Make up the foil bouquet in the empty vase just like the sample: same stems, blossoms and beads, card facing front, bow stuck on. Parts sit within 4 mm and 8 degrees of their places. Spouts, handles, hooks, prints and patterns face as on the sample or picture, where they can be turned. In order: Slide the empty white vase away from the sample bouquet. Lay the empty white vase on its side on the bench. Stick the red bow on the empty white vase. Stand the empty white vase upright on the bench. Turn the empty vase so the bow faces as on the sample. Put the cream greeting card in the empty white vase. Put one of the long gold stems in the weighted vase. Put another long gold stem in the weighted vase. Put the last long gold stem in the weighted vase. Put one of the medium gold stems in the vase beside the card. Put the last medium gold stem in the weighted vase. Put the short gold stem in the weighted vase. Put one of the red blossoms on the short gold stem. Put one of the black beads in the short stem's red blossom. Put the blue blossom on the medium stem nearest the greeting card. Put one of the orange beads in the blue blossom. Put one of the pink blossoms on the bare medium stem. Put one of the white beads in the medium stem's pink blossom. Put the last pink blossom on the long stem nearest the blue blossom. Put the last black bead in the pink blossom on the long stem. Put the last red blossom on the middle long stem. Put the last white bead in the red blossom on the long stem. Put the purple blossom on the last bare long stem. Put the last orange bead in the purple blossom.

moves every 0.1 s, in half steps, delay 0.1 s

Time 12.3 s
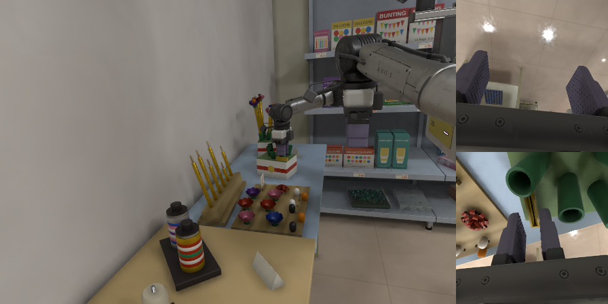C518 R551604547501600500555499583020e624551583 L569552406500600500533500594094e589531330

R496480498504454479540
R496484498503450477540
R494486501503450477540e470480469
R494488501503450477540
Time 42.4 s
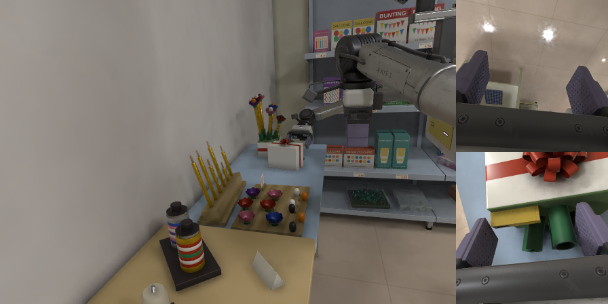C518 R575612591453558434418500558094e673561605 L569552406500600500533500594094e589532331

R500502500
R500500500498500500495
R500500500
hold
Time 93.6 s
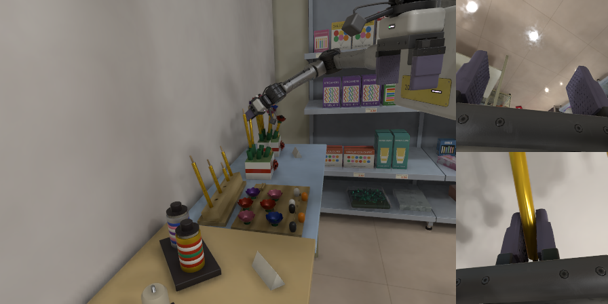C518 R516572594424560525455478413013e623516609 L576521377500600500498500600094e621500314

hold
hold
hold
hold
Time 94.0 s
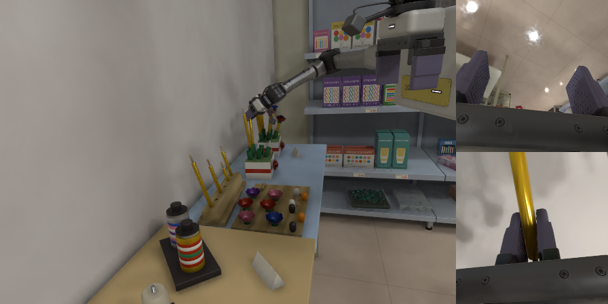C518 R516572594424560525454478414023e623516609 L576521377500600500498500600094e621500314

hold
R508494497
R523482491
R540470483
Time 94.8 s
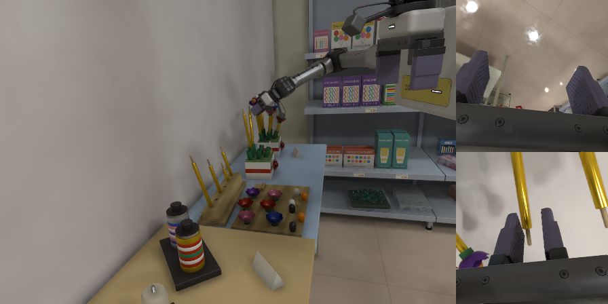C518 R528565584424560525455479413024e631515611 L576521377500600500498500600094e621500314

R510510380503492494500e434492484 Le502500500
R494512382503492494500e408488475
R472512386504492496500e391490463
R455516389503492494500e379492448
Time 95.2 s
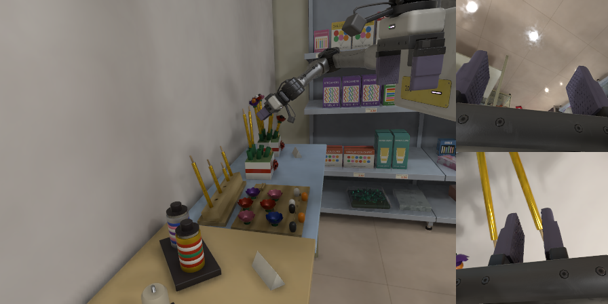C518 R530567558425562522460484410024e613514605 L576521377500600500498500600094e621500314

R437514395503494494500
R428512402504494496500
R426512404504492496500
R428512404504492496500
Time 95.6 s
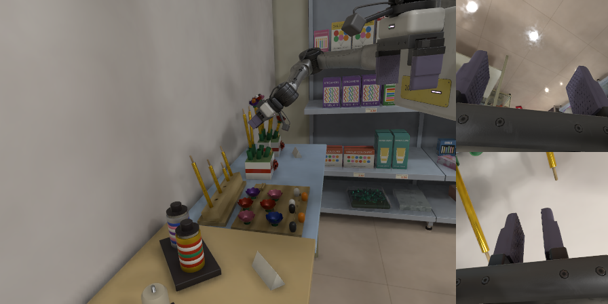C518 R516570535426564520464488408024e588513589 L576521377500600500498500600094e621500314

R428510404504492496500e413500414
R428510406504492496500e421498411 Le498506500
R428512406504492496500e428504406
R428512404504494496500e436508403
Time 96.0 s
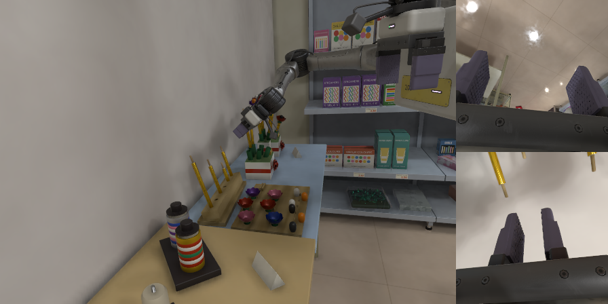C518 R502572516427566518468491406024e574513574 L576521377500600500498500600094e621500314

R428510404502494496500e444506398
R428512404502492496510e451514395
R428512406504492496500
R431512409504492496500
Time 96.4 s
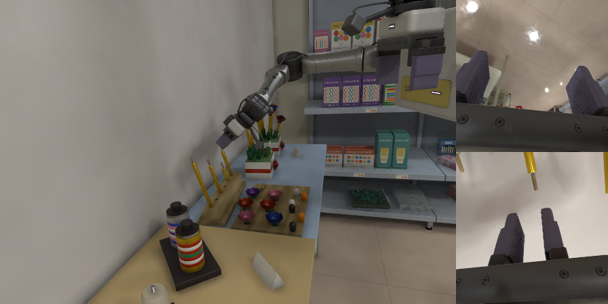C518 R484576492429569516474495404025e560517545 L576521377500600500498500600094e621501314

R436510415504494496500
R445508430504494496500
R460506450
R475504473
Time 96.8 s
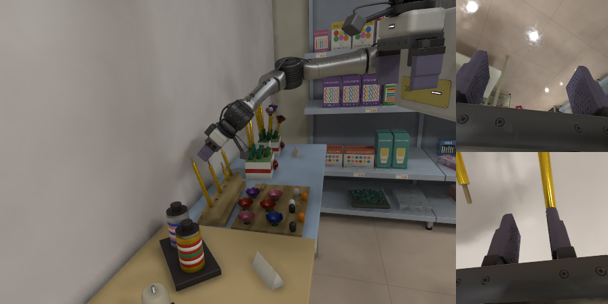C518 R472578474431571515478499403034e556521524 L576521377500600500498500600094e621501314

R489500491
R498500500500498500500
hold
hold
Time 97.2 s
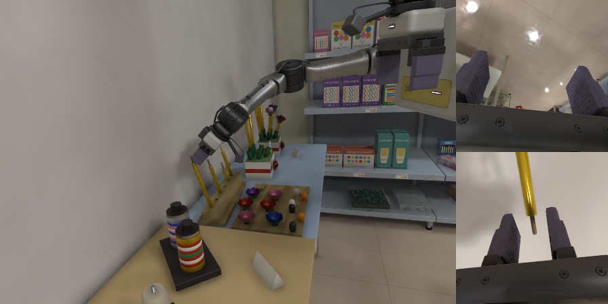C518 R470578472431571514479499402034e556522521 L576521377500600500498500600094e621501314

R494516503
R488532503
R486536504
R484528504
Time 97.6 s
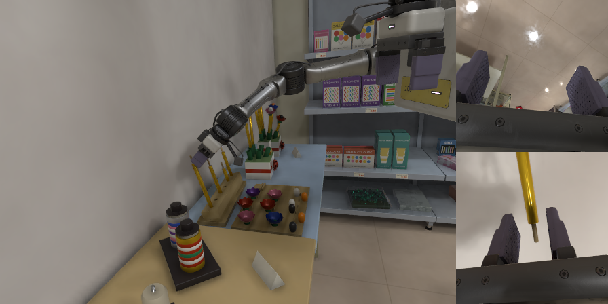C518 R468582472431571514479499402034e556525520 L576521377500600500498500600094e621501314

R482524504
R480520504
R482520504
R484518504
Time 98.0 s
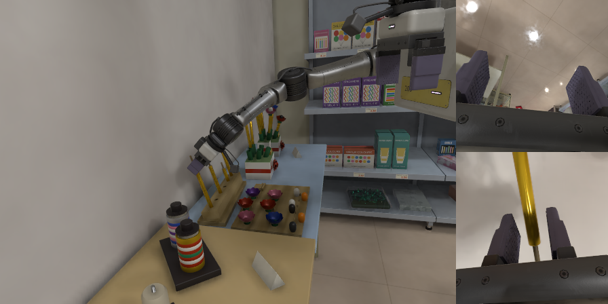C518 R465587473431571514479499402034e557529515 L576521377500600500498500600094e621501314

R490510503
hold
hold
R500500500502500502497
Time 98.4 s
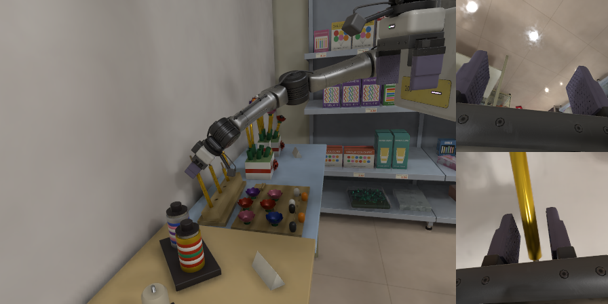C518 R462590473431571514479499402034e558532512 L576521377500600500498500600094e621501314

hold
R500500498500500500500
hold
R500500500500500500497
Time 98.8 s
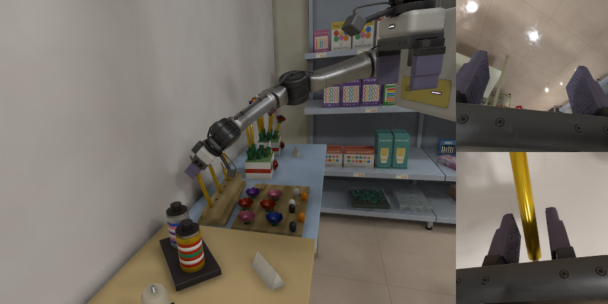C518 R462590473431571515479499402031e558532512 L576521377500600500498500600094e621501314

hold
R500500502500500500497
hold
R500500500500500500497
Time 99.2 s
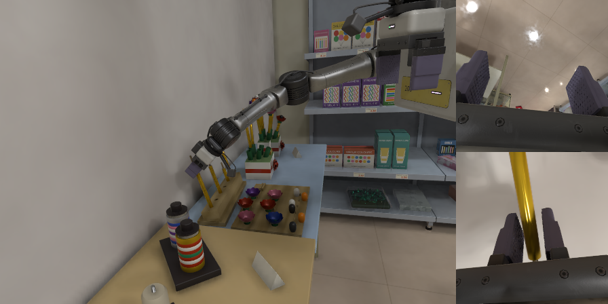C518 R462590473431571515479499402025e558532512 L576521377500600500498500600094e621501314

hold
R500500500500500500497
hold
R500500500500500500497
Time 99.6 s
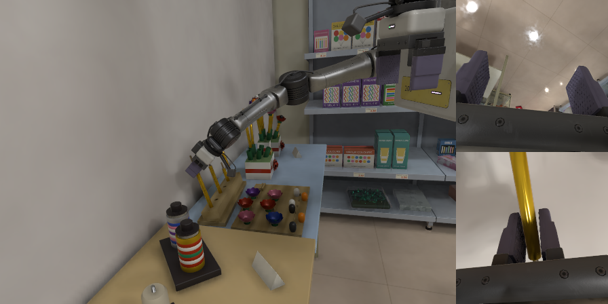C518 R462590473431571515479499402019e558532512 L576521377500600500498500600094e621501314

hold
R500500500500500500497
hold
R500500500500500500497
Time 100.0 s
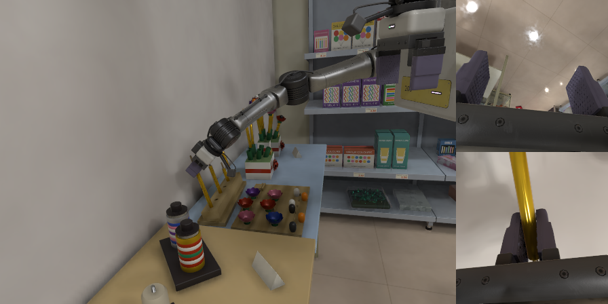C518 R462590473431571515479499402014e558532512 L576521377500600500498500600094e621501314

hold
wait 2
R494478501
R488454503
R487434506
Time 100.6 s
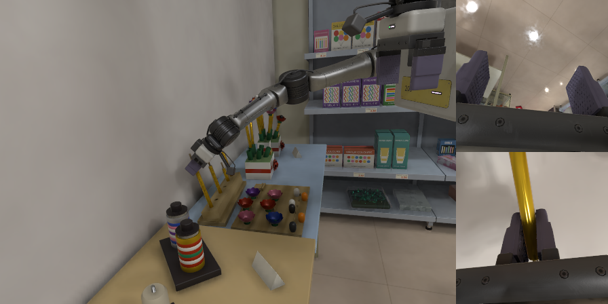C518 R462586473431571514479499402013e558531512 L576521377500600500498500600094e621501314

R491428507e494452515
R507430523502500500500
R526438547504498502500
R545456577508498503500
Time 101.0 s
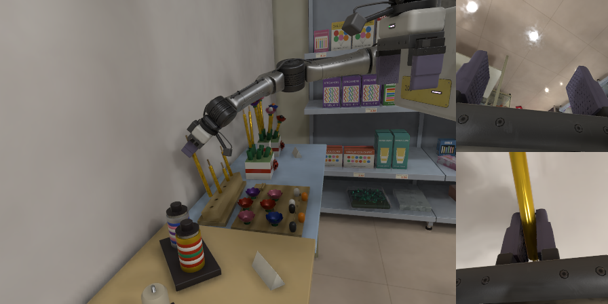C518 R463570479430570515479501402013e556518523 L576521377500600500498500600094e621501314

R558474598510498503500
R563482605510498503500
R565482607511498505500e536462617
R565482607513498505500e543464608
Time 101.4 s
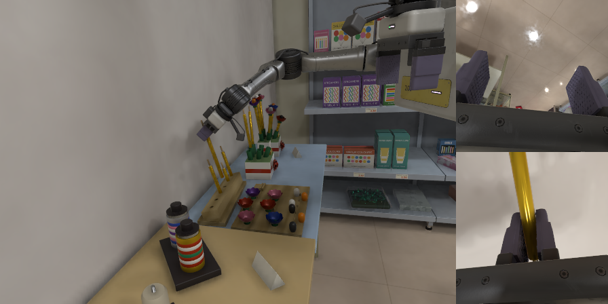C518 R475564501427566519481508402013e561510550 L576521377500600500498500600094e621501314

R565484607513500505500
R565484605510498503500
R563482605510498503500
R563482607513498505500
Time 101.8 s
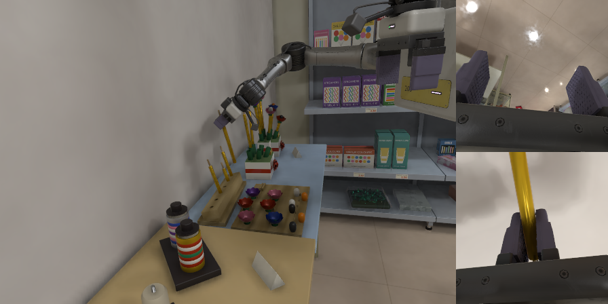C518 R489560524425562524482515403013e574505573 L576521377500600500498500600094e621501314

R563484605513498505500
R560486596510500503500
R550492583508500503500
R533506555e545500537
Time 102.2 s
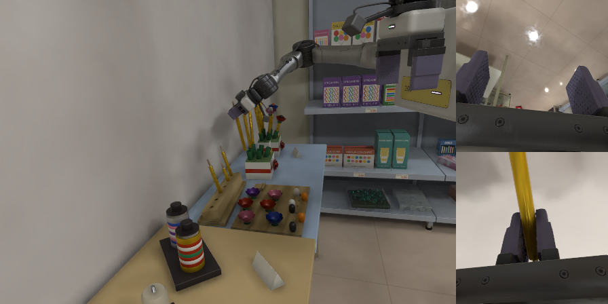C518 R502557546423557528482523404013e590504590 L576521377500600500498500600094e621501314

R517520528502500500500
R505514509
hold
R500500500
